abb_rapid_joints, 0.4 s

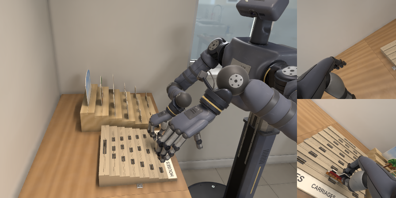R joints 35 20 -65 116 1 -101 73, 465 -44 906, 7 -1 -100, 98 -16 7, 0, tips 15 40 124, 24 53 125, 6 53 125, -10 42 56, -22 41 51. L joints 69 65 -46 106 67 -86 33, 557 352 1163, 0 0 -100, -100 0 0, 96, tips 15 12 123, 21 -106 124, 4 -106 125, -13 -107 122, -28 -104 102. Torso joints 762. Base. Camera 807 781 1549, -30 -84 -45, -95 31 6
T_ROB_R: MoveAbsJ [34.7,20.4,-64.6,115.9,0.8,-100.8,73.3], vmax, fine, tool0;
T_ROB_R: g_MoveTo 0.0;
T_ROB_R: Set_thumb [15.4,40.1,123.8];
T_ROB_R: Set_index [23.9,52.8,125.4];
T_ROB_R: Set_middle [6.0,53.1,124.8];
T_ROB_R: Set_ring [-9.8,42.0,56.1];
T_ROB_R: Set_little [-21.7,41.0,51.3];
T_ROB_L: MoveAbsJ [69.4,65.0,-46.0,105.6,66.9,-85.6,32.6], vmax, fine, tool0;
T_ROB_L: g_MoveTo 96.0;
T_ROB_L: Set_thumb [15.1,12.0,123.1];
T_ROB_L: Set_index [21.1,-105.7,124.2];
T_ROB_L: Set_middle [4.0,-106.2,125.3];
T_ROB_L: Set_ring [-12.5,-106.9,121.5];
T_ROB_L: Set_little [-28.1,-104.4,102.2];
Set_torso [761.8];
Set_base [0.0,0.0,0.0];

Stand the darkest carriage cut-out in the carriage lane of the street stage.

T_ROB_R: MoveAbsJ [34.2,21.1,-64.8,116.1,0.3,-99.2,73.6], vmax, fine, tool0;
T_ROB_R: Set_thumb [17.4,55.8,117.5];
T_ROB_R: Set_index [21.9,44.7,121.6];
T_ROB_R: Set_middle [5.4,45.5,121.0];
T_ROB_R: Set_ring [-9.9,42.1,55.7];
T_ROB_R: Set_little [-21.1,40.6,51.8];
Set_base [0.1,0.0,0.0];
